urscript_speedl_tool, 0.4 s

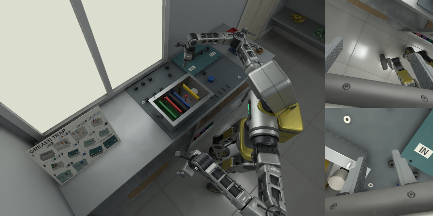R 167 1004 960, -12 99 1, 11 0 99, 42. L 126 956 253, -20 95 24, 59 -7 80, 110. Base. Camera 1219, 1 86 51, 100 -1 0

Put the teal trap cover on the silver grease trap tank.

speedl(in_tool([-0.088, 0.250, -0.013, 0.06, -0.18, -0.72]), a=5) # right
rq_move(158) # right
speedl(in_tool([0.000, 0.000, 0.000, 0.00, 0.00, 0.00]), a=5) # left
rq_move(0) # left
set_base([0.000, 0.000, 0.000])
